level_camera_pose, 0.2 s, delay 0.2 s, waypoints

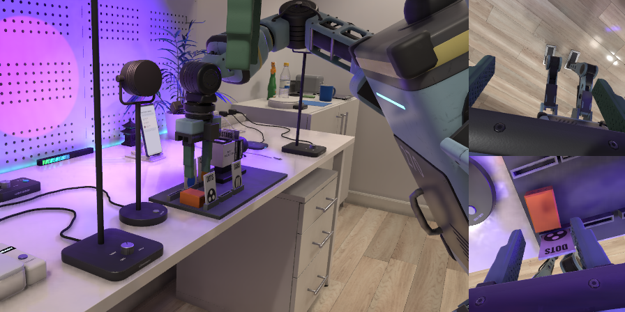R -69 286 963, 0 100 0, 54 0 84, 52. L 10 11 446, 0 100 0, 10 0 99, 110. Base. Camera 380, 1 25 97, 100 -5 0
R483572491500600500554500584052 L503503362500600500510500599110 B500500500

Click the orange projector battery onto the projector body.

R482580490
